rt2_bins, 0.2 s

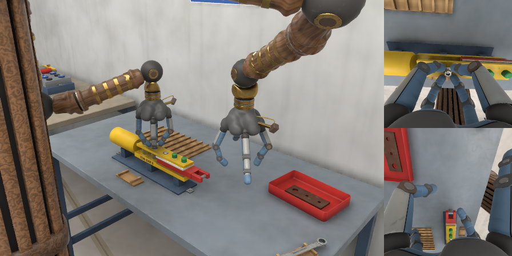R 488 -316 201, 0 0 -100, -71 70 0, 79, tips 0 -50 179, 144 0 160, 0 49 179, -144 0 160. L 473 93 138, 0 0 -100, 75 -67 0, 24, tips 0 22 179, 21 0 179, 0 -22 179, -21 0 179. Base. Camera -339 -927 735, 65 65 -38, 71 -71 0

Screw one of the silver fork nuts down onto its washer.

0 128 128 128 128 128 128 151 128 128 128 128 128 128 128 128 128 128 128 128 128 128 128 128 127 120 233 128 126 128 126 128 128 128 130 128 130 128 128 128 128 128
